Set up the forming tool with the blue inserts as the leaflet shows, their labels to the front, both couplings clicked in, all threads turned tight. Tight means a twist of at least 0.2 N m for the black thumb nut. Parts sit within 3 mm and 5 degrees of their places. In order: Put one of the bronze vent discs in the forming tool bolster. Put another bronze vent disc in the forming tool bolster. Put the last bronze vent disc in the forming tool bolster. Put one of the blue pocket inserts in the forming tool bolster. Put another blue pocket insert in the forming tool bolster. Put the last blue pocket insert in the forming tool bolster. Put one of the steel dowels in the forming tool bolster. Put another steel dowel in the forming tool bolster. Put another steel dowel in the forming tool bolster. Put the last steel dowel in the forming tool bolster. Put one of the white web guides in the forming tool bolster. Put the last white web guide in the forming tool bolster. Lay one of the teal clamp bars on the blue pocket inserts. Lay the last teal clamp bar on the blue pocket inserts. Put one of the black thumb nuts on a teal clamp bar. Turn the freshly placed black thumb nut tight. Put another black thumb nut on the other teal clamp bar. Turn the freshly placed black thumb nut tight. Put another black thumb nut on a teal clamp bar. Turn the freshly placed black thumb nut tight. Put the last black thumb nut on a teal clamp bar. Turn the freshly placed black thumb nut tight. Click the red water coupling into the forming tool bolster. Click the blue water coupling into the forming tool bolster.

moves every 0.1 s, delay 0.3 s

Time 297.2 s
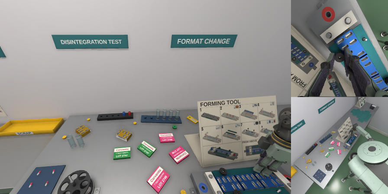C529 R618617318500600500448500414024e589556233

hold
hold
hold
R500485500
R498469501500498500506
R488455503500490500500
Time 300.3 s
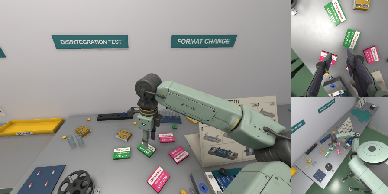C529 R500597333500600500529500596039e578555288

R456500469499454501500
R458501467499455501500
R458500464499454500500
R458500461500455500500
R457500459500455501500
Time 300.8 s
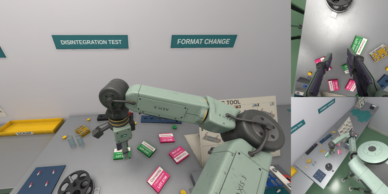C529 R479597321500600500458500591039e565554304

R456500457499454501500
R453500456499455500500
R452501455499456500500
R455506457499460501500
R461513462499464501500
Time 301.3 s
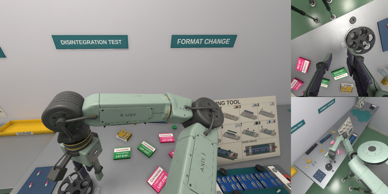C529 R455597299500600500403500524039e543556321

R475521477500473501500
R489526490500481501500
R498518499499491501500
R500507500
hold
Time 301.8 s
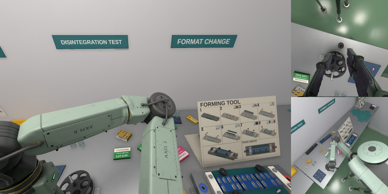C529 R437603281501600501407501462039e510556331

R500500500
R500502500
R499513499
R499525498
R499534498
